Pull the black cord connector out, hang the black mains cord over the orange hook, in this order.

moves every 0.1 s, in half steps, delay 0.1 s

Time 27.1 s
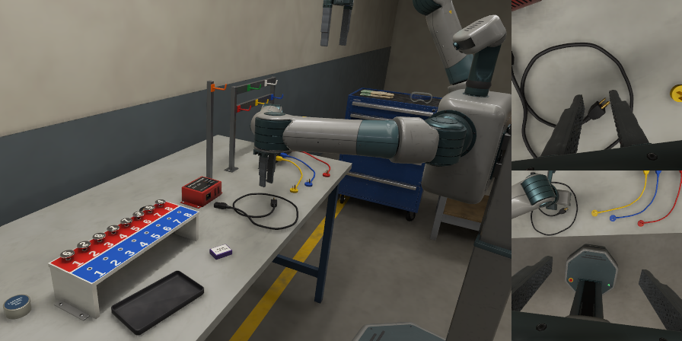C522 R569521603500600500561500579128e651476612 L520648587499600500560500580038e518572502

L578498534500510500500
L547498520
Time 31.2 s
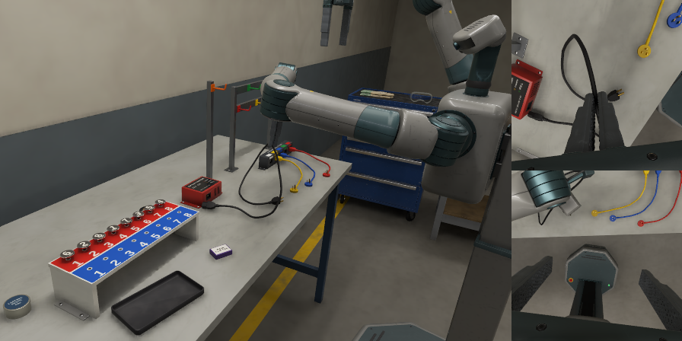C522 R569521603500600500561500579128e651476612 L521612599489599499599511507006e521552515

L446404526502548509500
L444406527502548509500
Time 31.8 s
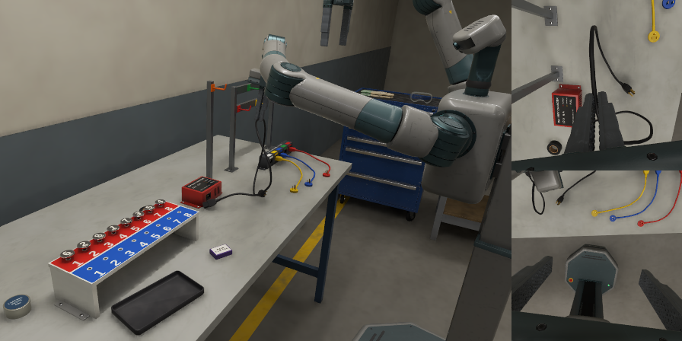C522 R569521603500600500561500579128e651476612 L507589605485599505593516467006e525541519

L472432513504520507500
L479438511504510507500
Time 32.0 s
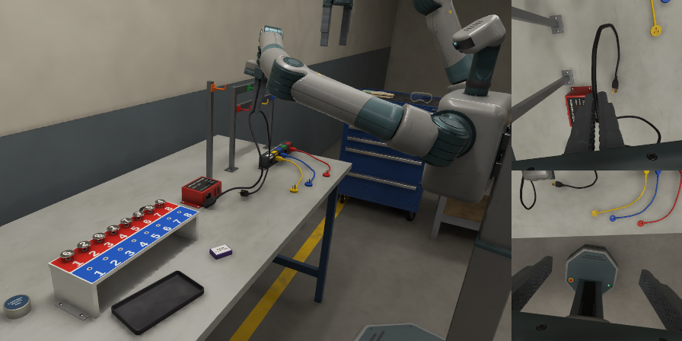C522 R568521603500600500561500579128e651476612 L503582607484598508589517457006e526538520

L481440510502504507500
L481440510502502507500
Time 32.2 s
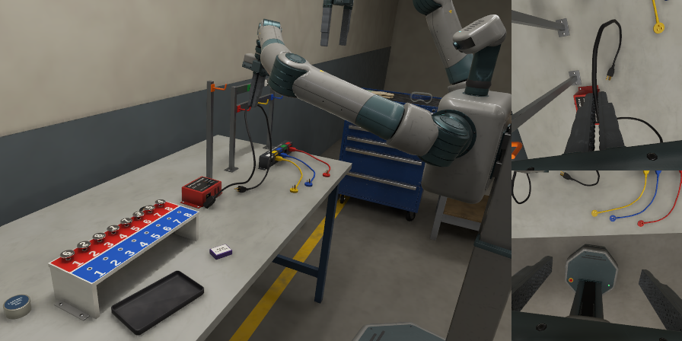C522 R569521603500600500561500579128e651476612 L501577608483598510586520454006e527536521

L483438510502500507500
L485438509
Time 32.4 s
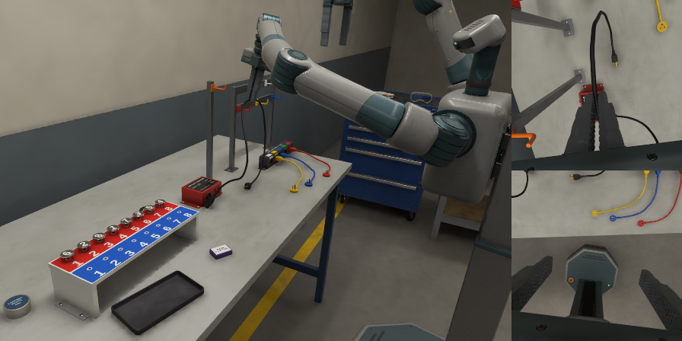C522 R569521603500600500561500579128e651476612 L499573609481598510586521453006e528533523

L488438507505500505500
L490436506505500505500
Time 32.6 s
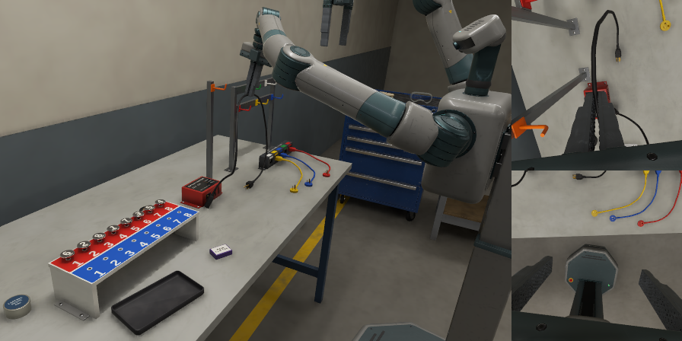C522 R569521603500600500561500579128e651476612 L497568610480597511586523454006e530531524

L490436506504500507500
L493436504502500507500e526464521
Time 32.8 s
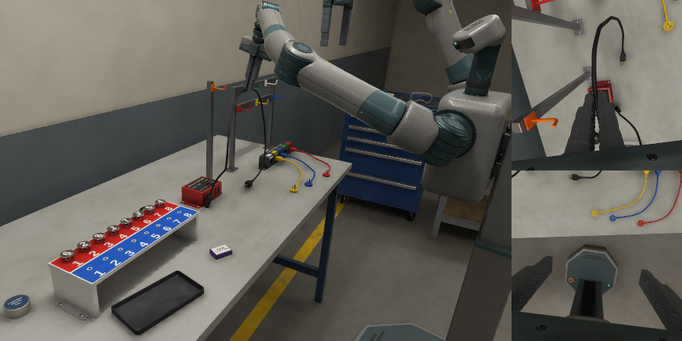C522 R569521603500600500561500579128e651476612 L496562610478597512585525454006e532527526

L492436506502500507500
L493436504502500507500
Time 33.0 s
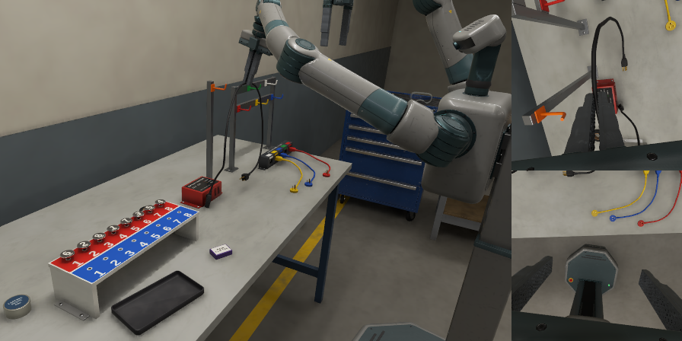C522 R569521603500600500561500579128e651476612 L495557611477596513585527454006e534524527

L495436505504500507500
L495440505
